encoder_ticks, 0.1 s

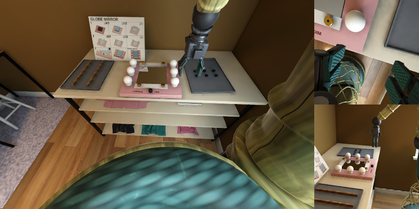R joints 170 -7 -20 129 15 -44 -10, 517 -333 179, 0 1 -100, -34 -94 -1, 80. Torso joints 460. Base. Head -19 52. Camera 121 -25 521, 58 -20 -79, -33 -95 0
3978,1967,1826,3520,2221,1546,1939,80,460,0,0,2048,1831,2643

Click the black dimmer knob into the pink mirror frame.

done
